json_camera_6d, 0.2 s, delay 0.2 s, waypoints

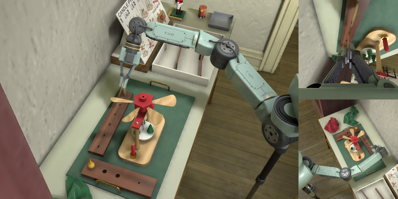R -111 -68 1342, -27 93 24, 96 24 12, 2. Base. Camera 1910, 3 -66 -75
{"arm": {"position": [-0.111, -0.068, 1.342], "rotation": [-0.056, -0.267, 0.962, 0.962, 0.243, 0.123], "gripper": 0.002}, "base": [0.000, 0.000, 0.000]}

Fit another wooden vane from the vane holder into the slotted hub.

{"arm": {"position": [-0.083, -0.080, 1.325], "rotation": [-0.341, -0.261, 0.903, 0.881, 0.245, 0.404], "gripper": 0.000}, "base": [0.000, 0.000, 0.000]}
